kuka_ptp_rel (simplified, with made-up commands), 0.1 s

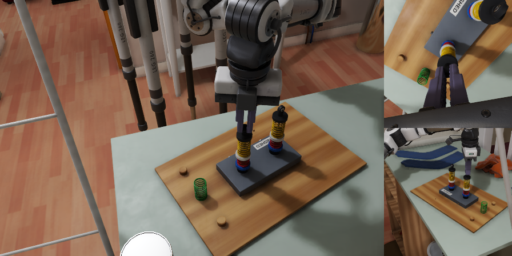R joints -22 107 72 92 72 106 149, 690 -224 171, 0 -1 -100, 69 72 -1, 7. Torso joints 635. Base. Camera 1026 -535 624, -61 35 -71, 56 83 -8

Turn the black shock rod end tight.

PTP_REL {A1 0.29, A2 -0.13, A3 -0.06, A4 -0.20, A5 0.20, A6 0.36, A7 2.40}
GRIP(4.4)
